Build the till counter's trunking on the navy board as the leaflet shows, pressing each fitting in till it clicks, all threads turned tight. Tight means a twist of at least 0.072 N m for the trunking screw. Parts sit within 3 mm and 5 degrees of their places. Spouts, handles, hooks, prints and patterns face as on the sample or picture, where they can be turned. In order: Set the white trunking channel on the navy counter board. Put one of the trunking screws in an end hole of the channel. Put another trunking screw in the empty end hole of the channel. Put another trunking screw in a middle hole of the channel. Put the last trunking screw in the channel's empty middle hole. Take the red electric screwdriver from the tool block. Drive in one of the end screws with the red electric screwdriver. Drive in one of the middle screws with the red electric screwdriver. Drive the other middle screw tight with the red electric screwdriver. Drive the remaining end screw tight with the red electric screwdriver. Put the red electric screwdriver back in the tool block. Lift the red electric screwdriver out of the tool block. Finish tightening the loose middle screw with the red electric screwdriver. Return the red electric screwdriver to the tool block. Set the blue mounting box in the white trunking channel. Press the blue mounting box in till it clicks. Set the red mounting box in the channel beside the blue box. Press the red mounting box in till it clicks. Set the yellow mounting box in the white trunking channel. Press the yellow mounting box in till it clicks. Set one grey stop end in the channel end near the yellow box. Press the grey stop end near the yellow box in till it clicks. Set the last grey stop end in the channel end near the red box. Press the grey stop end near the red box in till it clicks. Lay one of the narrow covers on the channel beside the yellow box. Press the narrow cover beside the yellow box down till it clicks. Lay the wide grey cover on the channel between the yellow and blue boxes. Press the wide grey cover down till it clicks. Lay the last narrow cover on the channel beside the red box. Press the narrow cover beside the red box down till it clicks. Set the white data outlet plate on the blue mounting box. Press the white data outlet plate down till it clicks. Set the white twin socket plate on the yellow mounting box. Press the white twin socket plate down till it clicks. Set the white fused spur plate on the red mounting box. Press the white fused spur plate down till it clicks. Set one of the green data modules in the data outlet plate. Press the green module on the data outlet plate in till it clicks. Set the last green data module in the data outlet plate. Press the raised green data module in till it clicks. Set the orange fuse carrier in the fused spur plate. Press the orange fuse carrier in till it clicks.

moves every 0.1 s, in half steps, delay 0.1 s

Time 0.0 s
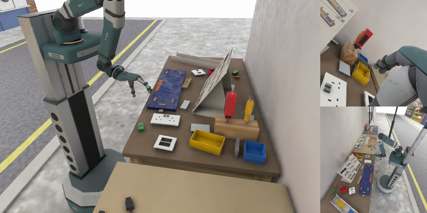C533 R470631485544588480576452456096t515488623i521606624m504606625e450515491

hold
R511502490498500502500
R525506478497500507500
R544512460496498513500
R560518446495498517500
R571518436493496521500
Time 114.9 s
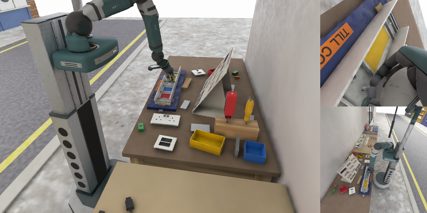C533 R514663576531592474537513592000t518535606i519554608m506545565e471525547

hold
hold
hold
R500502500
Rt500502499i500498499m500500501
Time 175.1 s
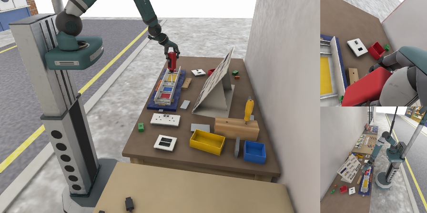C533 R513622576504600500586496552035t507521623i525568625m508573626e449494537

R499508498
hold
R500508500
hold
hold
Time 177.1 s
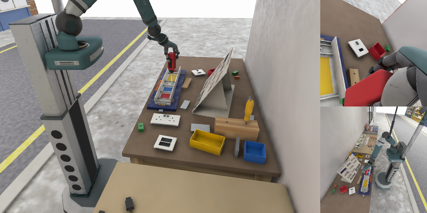C533 R512622577505600500585496552033t500521622i524565625m509573626e449494537

Rt522540487m496477492
Rt524540487i497485495
hold
Rt526540486m496477491
hold
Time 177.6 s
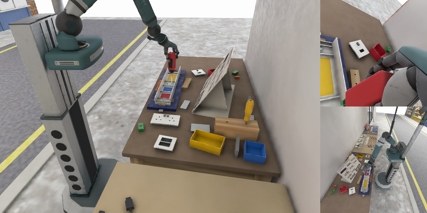C533 R512622578505600500585496553033t497521622i524564624m509573626e449495537

Rt527541486
R504506492497498500500
R498504501492488496500t528541485i497485494m496476491
R494504508486480493500
R489506512485476492500t527542484m497477491
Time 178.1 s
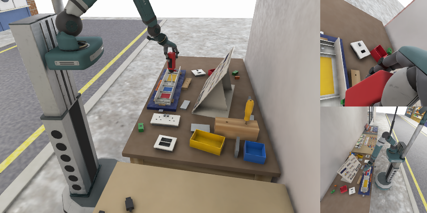C533 R512622578507600497582496558034t500520622i524565625m508573626e449494538

R489504509489480493500
R495500504493490495500
R502492499497496497500
R505482496
R505478496
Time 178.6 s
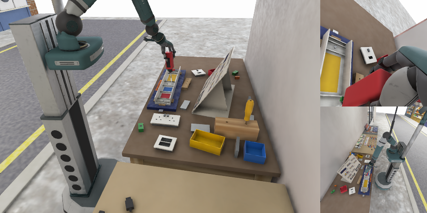C533 R509622581513599489571499571035t506519623i524567625m507573626e447494540

Rt512541485i498482494m498478491
hold
hold
hold
R509468490506508501500
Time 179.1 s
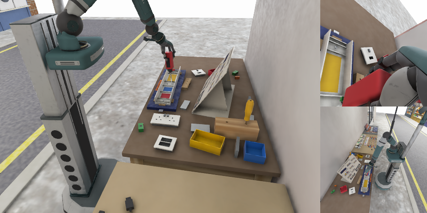C533 R508622581512599489571499571035t506519623i525567625m507572626e447493540

R513472484507514505500t508541485m499480492
R519462482511522507500
R517454483512524508500
R515456496511520507500t506541485
R517466514509514505500
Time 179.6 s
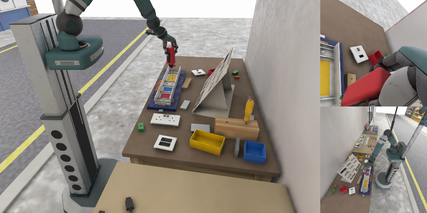C533 R511612578507600495580497559036t510519624i525567625m508572625e443488535

R518490550505502503500
R516510582501492502500
R514520598500486500500
R514520598499486498500
R512520596500486497500t506541485
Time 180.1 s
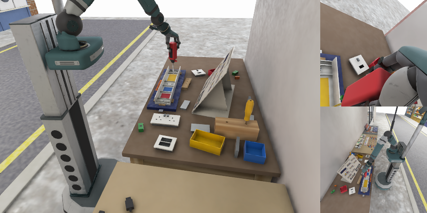C533 R516611594504600500580497559035t509519624i525567625m508572625e445492541

R511518595502488499500
R509516589502490499500
R509514576500490500500
R507512559500492500500
R505508543502494499500
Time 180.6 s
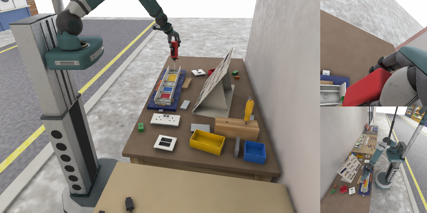C533 R519616617504600500573497568035t506520623i525567625m508572626e448505552

R502502524
R499498508
hold
hold
R497502503
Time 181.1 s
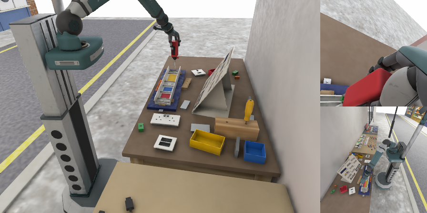C533 R520617623505600500572496570035t506520623i525567625m508572626e449509555

R497506505501500502500
R495508507500502503500
R497508505
R498508504
R498508501500500500500
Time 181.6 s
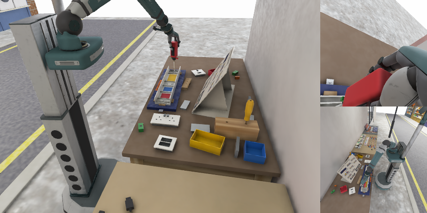C533 R519619625503600500572497569035t505520623i524567625m508572626e449511556

R498510501
R500510500
R499506498
hold
hold
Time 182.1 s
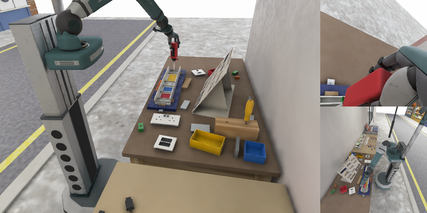C533 R519620625503600501572497569035t505520623i524567625m508573625e449512557

hold
R499506498t512540486m497479492
hold
hold
R500508500
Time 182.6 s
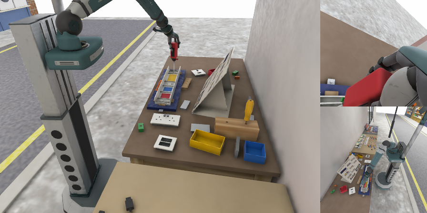C533 R519621625503600500572497569035t505520623i524567625m507573626e449512557

hold
hold
R499510498
hold
hold
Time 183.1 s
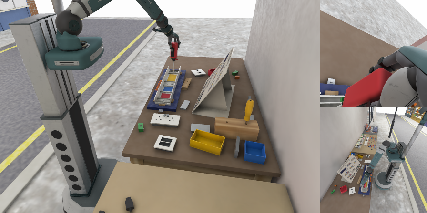C533 R519621625503600500572498569035t505520623i524567625m507573626e449512557

R498510501
hold
hold
hold
hold
